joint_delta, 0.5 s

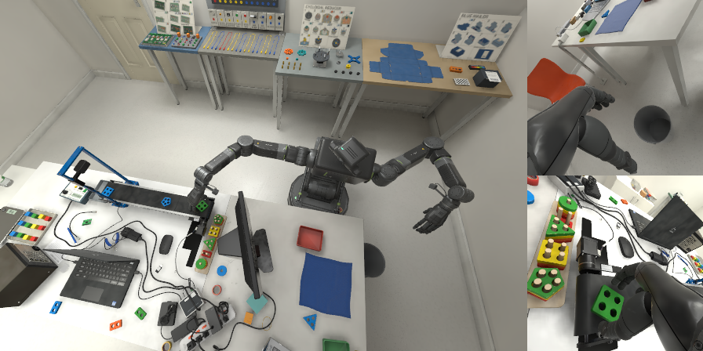R joints -21 96 54 67 86 -67 5, 520 -692 99, 0 0 -100, 91 -41 0, 65, tips 15 7 124, 24 87 125, 6 86 125, -10 40 66, -21 39 59. L joints 105 140 -74 127 124 -69 -39, 247 471 74, 1 0 -100, -91 42 0, 96, tips 15 12 123, 21 -106 124, 4 -106 125, -13 -107 122, -28 -104 102. Torso joints 84. Base. Camera 768 -208 1163, -44 -17 -88, -30 95 -3

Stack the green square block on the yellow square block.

R495494494506500512502501t500500500i500500500m500500500r500500500l501500499 B500500500
